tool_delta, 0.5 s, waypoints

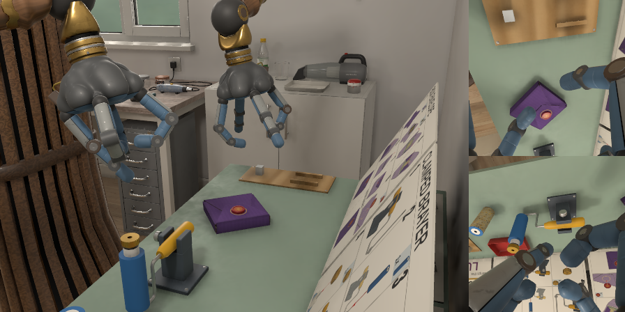R -176 272 679, 27 94 -21, 95 -21 24, 15, tips 0 0 179, 34 0 133, 0 34 132, -34 0 132. L 45 340 1018, 20 97 -12, 94 -16 30, 55, tips 0 37 167, 143 0 160, 0 -37 167, -146 0 158. Base. Camera 475, -1 35 94, 100 2 0

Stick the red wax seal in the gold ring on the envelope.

R500500499500500500499t500500500i500500500m500500499r500500500 L548535480491490499501t500501500i503500497m500500500r501500501 B500499500
